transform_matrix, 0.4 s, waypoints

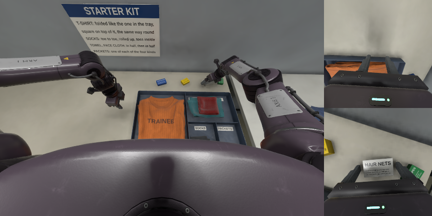R 697 -370 21, 32 13 -94, 37 -93 0, 105. L 425 236 150, 8 1 -100, 100 -3 8, 44. Base. Head 0 63. Camera 121 0 693, 45 0 -89, 0 -100 0
right matrix: 0.874 0.368 0.316 0.697 0.345 -0.930 0.130 -0.370 0.341 -0.005 -0.940 0.021; gripper: 0.105
left matrix: 0.027 0.997 0.077 0.425 1.000 -0.028 0.008 0.236 0.010 0.077 -0.997 0.150; gripper: 0.044
base: 0.000 0.000 0.000
head: -0.001 1.100

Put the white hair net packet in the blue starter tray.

right matrix: 0.871 0.374 0.320 0.698 0.351 -0.927 0.129 -0.369 0.345 0.000 -0.939 0.017
left matrix: 0.027 0.997 0.077 0.425 1.000 -0.027 0.000 0.236 0.002 0.077 -0.997 0.150
base: 0.000 0.000 0.001
head: 0.001 1.099
